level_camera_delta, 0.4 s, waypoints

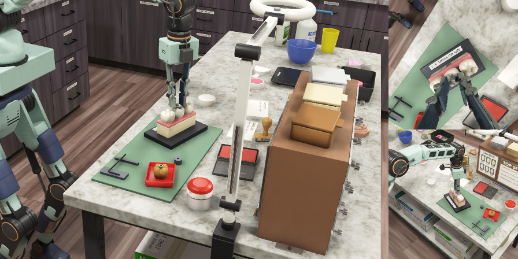R -17 580 1229, 1 100 -1, 84 -1 55, 22. Base. Camera 701, 3 48 88, 100 -5 0

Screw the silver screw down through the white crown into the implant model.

R500500499499399501500 B500500500
